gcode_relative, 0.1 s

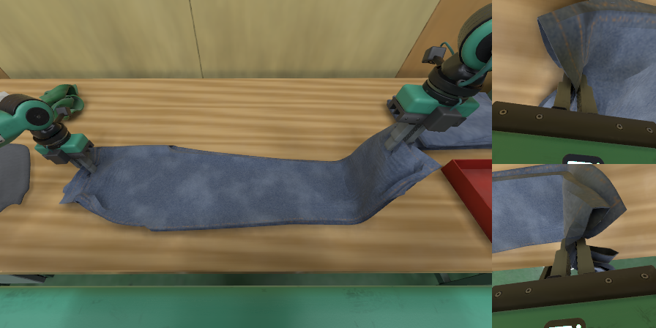R 436 -311 1006, 0 9 -100, -1 -100 -9, 9. L 513 465 818, -1 -9 -100, 0 -100 9, 9. Base. Head 0 52. Camera 128 -1 1334, 61 0 -79, 0 -100 0

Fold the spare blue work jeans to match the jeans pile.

T1 G91 G1 X0.4 Y17.9 Z6.6 A-1.1 B0.0 C0.0 S4.7
T2 G91 G1 X0.0 Y0.0 Z0.0 A0.0 B0.0 C0.0 S5.0
